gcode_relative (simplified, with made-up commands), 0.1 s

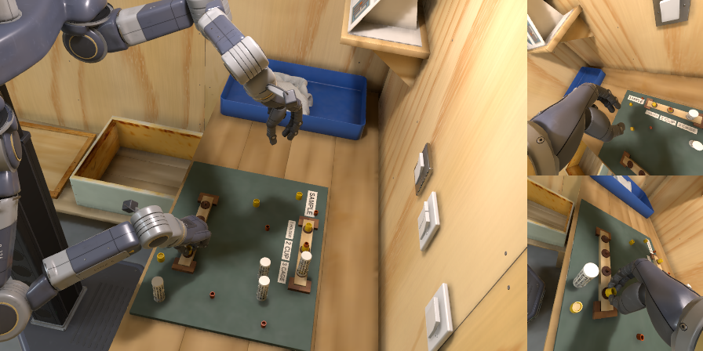R 409 -83 52, 0 1 -100, 44 90 1, 7, tips 12 35 123, 24 57 125, 6 58 125, -10 43 56, -22 42 51. L 584 69 334, 1 -9 -100, -63 -78 6, 28, tips 15 -25 124, 24 -68 125, 6 -69 125, -10 -40 66, -22 -39 60. Base. Camera 624 -723 996, -6 70 -71, 98 18 10

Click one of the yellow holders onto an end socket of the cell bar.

T1 G91 G1 X0.0 Y-0.8 Z-4.3 A0.0 B0.0 C0.0 S0.0
T2 G91 G1 X0.0 Y0.0 Z0.0 A0.0 B0.0 C0.0 S28.4
